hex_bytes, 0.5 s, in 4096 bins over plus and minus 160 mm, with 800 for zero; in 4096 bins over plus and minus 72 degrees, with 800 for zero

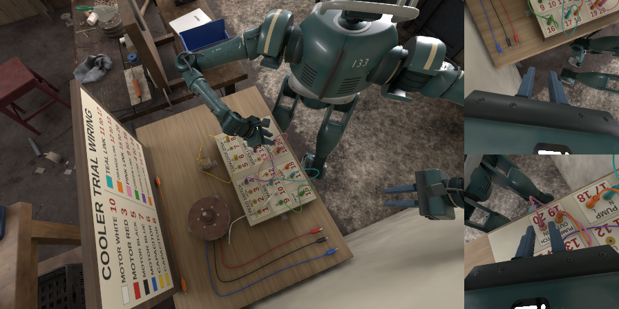R 93 743 396, 67 73 8, 12 0 -99, 25. L 395 618 130, -51 85 12, 22 0 97, 25. Base. Camera 1598, -7 91 41, 100 8 0

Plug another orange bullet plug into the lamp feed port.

9448661977E464E79DC4E800800800800800800C4D800800800
